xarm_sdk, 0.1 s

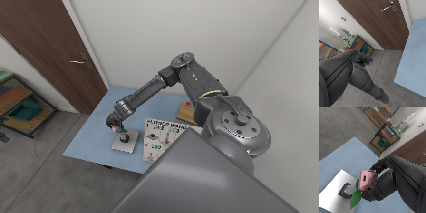R 472 -81 211, -1 -1 -100, 86 52 -2, 49, tips 12 9 105, 21 72 106, 4 68 105, -8 33 49, -18 33 44. L 574 197 426, 0 0 -100, -100 0 0, 81, tips 13 10 103, 18 -89 104, 3 -90 105, -11 -90 102, -24 -88 86. Base. Head -44 51. Camera 108 -54 741, 44 -44 -78, -70 -72 0
right.set_servo_cartesian([472.3, -80.9, 210.6, -178.9, 0.3, 121.1])
right.set_gripper_position(513)
right.move_thumb(12.2, 9.0, 104.5)
right.move_index(20.8, 72.2, 105.6)
right.move_middle(4.4, 68.3, 105.2)
right.move_ring(-7.8, 33.3, 48.8)
right.move_little(-17.8, 33.3, 43.9)
left.set_servo_cartesian([574.4, 196.5, 425.5, 179.8, 0.1, -90.0])
left.set_gripper_position(850)
left.move_thumb(12.7, 10.4, 103.3)
left.move_index(17.7, -89.1, 104.2)
left.move_middle(3.4, -89.6, 105.2)
left.move_ring(-10.5, -90.1, 102.1)
left.move_little(-23.7, -87.9, 85.7)
base.move(0.0, 0.0, 0.0)
head.move(-44.3, 51.4)

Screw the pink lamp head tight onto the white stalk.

right.set_servo_cartesian([475.0, -80.7, 211.0, -180.0, 0.2, 92.6])
right.set_gripper_position(354)
right.move_thumb(14.7, 26.1, 102.5)
right.move_index(19.3, 62.9, 105.4)
right.move_middle(4.8, 59.9, 103.4)
right.move_ring(-8.8, 34.4, 48.1)
right.move_little(-17.8, 34.3, 43.2)
left.set_servo_cartesian([574.9, 197.5, 425.0, 179.9, 0.1, -90.0])
